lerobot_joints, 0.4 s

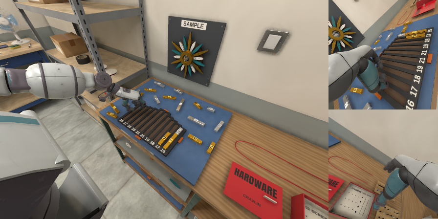R joints 14 90 19 130 -107 72 -138, 556 -414 319, 0 0 -100, 100 0 0, 119, tips 21 -14 152, 30 130 154, 6 130 155. L joints 107 101 -110 111 120 -33 -55, 495 534 75, 10 -9 -99, -76 64 -14, 9, tips 24 -37 134, 26 -78 135, 9 -54 92. Torso joints 499. Base. Head 39 44. Camera 167 52 620, 56 45 -70, 63 -78 0
{"right_j1.pos": 13.9, "right_j2.pos": 89.5, "right_j3.pos": 19.0, "right_j4.pos": 129.8, "right_j5.pos": -106.5, "right_j6.pos": 71.6, "right_j7.pos": -137.7, "right_grip.pos": 100, "right_thumb_x.pos": 21.3, "right_thumb_y.pos": -13.5, "right_thumb_z.pos": 151.9, "right_index_x.pos": 30.0, "right_index_y.pos": 129.6, "right_index_z.pos": 153.6, "right_middle_x.pos": 5.7, "right_middle_y.pos": 130.3, "right_middle_z.pos": 154.5, "left_j1.pos": 107.1, "left_j2.pos": 101.3, "left_j3.pos": -109.9, "left_j4.pos": 111.0, "left_j5.pos": 120.4, "left_j6.pos": -33.3, "left_j7.pos": -55.2, "left_grip.pos": 7, "left_thumb_x.pos": 24.0, "left_thumb_y.pos": -37.5, "left_thumb_z.pos": 133.5, "left_index_x.pos": 26.1, "left_index_y.pos": -78.4, "left_index_z.pos": 135.5, "left_middle_x.pos": 8.8, "left_middle_y.pos": -54.4, "left_middle_z.pos": 92.4, "t1.pos": 499.0, "forward.pos": 0.0, "left.pos": 0.0, "turn_left.pos": 0.0, "pan.pos": 38.8, "tilt.pos": 44.3}

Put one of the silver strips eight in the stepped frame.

{"right_j1.pos": 13.9, "right_j2.pos": 89.6, "right_j3.pos": 18.9, "right_j4.pos": 129.8, "right_j5.pos": -106.5, "right_j6.pos": 71.5, "right_j7.pos": -137.7, "right_grip.pos": 100, "right_thumb_x.pos": 21.2, "right_thumb_y.pos": -13.5, "right_thumb_z.pos": 151.9, "right_index_x.pos": 30.0, "right_index_y.pos": 129.5, "right_index_z.pos": 153.6, "right_middle_x.pos": 5.7, "right_middle_y.pos": 130.2, "right_middle_z.pos": 154.5, "left_j1.pos": 106.1, "left_j2.pos": 102.9, "left_j3.pos": -108.7, "left_j4.pos": 104.1, "left_j5.pos": 114.7, "left_j6.pos": -28.2, "left_j7.pos": -41.6, "left_grip.pos": 7, "left_thumb_x.pos": 24.1, "left_thumb_y.pos": -37.5, "left_thumb_z.pos": 133.6, "left_index_x.pos": 26.0, "left_index_y.pos": -78.5, "left_index_z.pos": 135.5, "left_middle_x.pos": 8.8, "left_middle_y.pos": -54.8, "left_middle_z.pos": 92.2, "t1.pos": 499.1, "forward.pos": 0.0, "left.pos": 0.1, "turn_left.pos": 0.0, "pan.pos": 38.8, "tilt.pos": 44.4}
